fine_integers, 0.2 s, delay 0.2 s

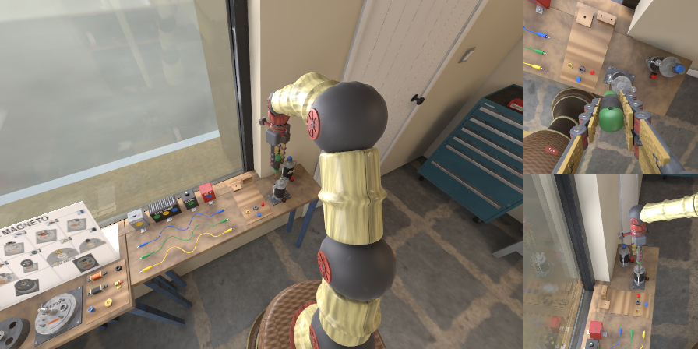R 649 -42 303, -1 -1 -100, 58 -82 0, 31. Camera 54 172 952, 63 -16 -76, -24 -97 0
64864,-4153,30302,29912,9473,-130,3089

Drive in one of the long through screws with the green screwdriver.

64818,-3879,30355,22375,22073,-43,1818
